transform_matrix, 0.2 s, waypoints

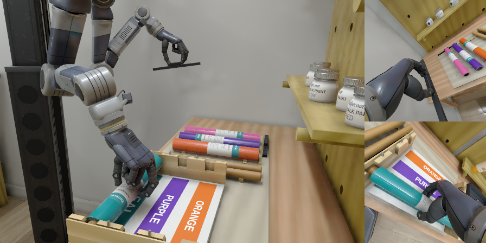R 207 -414 68, -19 7 -98, 89 -41 -21, 49, tips 15 15 124, 24 79 125, 7 79 126, -10 40 60, -22 41 53. L 374 202 295, 17 -6 -98, -92 35 -18, 42, tips 15 -19 124, 23 -75 126, 7 -75 125, -10 -43 55, -22 -42 50. Base. Camera 241 -980 395, 13 95 -29, 99 -13 2
right matrix: 0.415 0.889 -0.195 0.207 0.910 -0.408 0.074 -0.414 -0.014 -0.208 -0.978 0.068; gripper: 0.049; thumb: 0.015 0.015 0.124; index: 0.024 0.079 0.125; middle: 0.007 0.079 0.126; ring: -0.010 0.040 0.060; little: -0.022 0.041 0.053
left matrix: -0.351 -0.921 0.166 0.374 -0.936 0.346 -0.061 0.202 -0.001 -0.177 -0.984 0.295; gripper: 0.042; thumb: 0.015 -0.019 0.124; index: 0.023 -0.075 0.126; middle: 0.007 -0.075 0.125; ring: -0.010 -0.043 0.055; little: -0.022 -0.042 0.050
base: 0.000 0.000 0.000

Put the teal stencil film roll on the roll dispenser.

right matrix: 0.418 0.889 -0.187 0.208 0.908 -0.410 0.085 -0.413 -0.001 -0.205 -0.979 0.105; thumb: 0.015 0.014 0.124; middle: 0.006 0.079 0.125; ring: -0.010 0.040 0.063; little: -0.021 0.039 0.058
left matrix: -0.351 -0.921 0.166 0.374 -0.936 0.346 -0.062 0.202 -0.001 -0.177 -0.984 0.295; gripper: 0.027; thumb: 0.016 -0.038 0.120; index: 0.023 -0.065 0.124; middle: 0.006 -0.066 0.122; ring: -0.011 -0.044 0.055; little: -0.021 -0.041 0.051
